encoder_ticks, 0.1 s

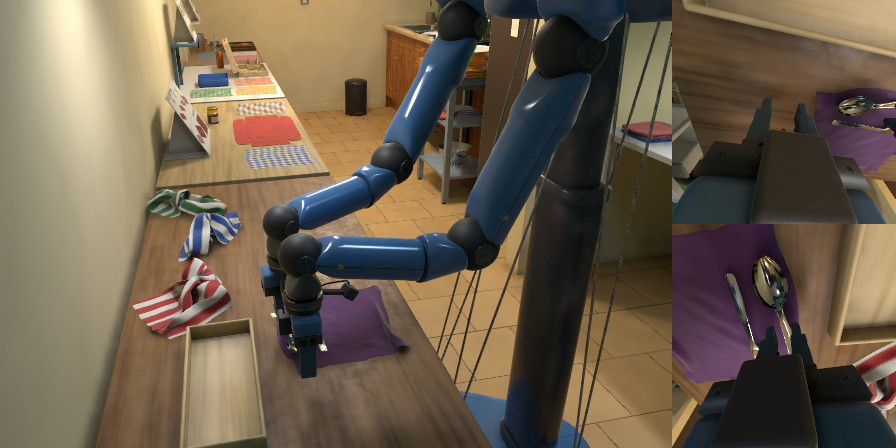R joints -29 32 56 0 -88 -66, 553 50 850, 0 0 -100, 100 9 0, 22. L joints 4 17 84 0 -102 -4, 542 245 877, 0 0 -100, -1 -100 0, 35. Torso joints 744. Base. Camera 647 1065 1540, -18 -89 -42, -98 21 -2
1713,2416,2683,2047,1048,1300,22,2090,2246,3005,2048,893,2002,35,744,0,0,2048

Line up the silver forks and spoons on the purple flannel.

1712,2421,2669,2047,1057,1290,30,2090,2246,3004,2048,893,2002,35,744,0,0,2048
